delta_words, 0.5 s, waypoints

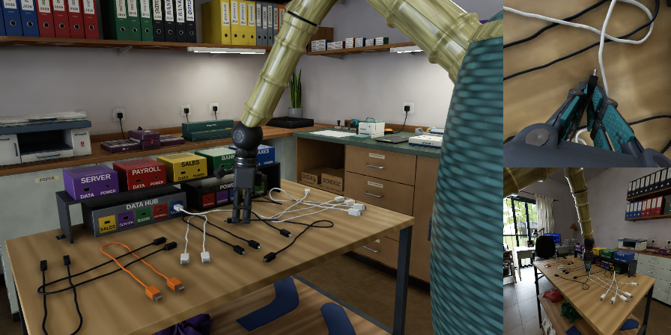R -38 377 1029, -10 100 -1, -3 0 100, 12. Base. Camera 398, -1 23 97, 100 2 0

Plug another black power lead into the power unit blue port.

R right 9 up 57 away 13 cw 15 tipleft 2 close 12 B500500500
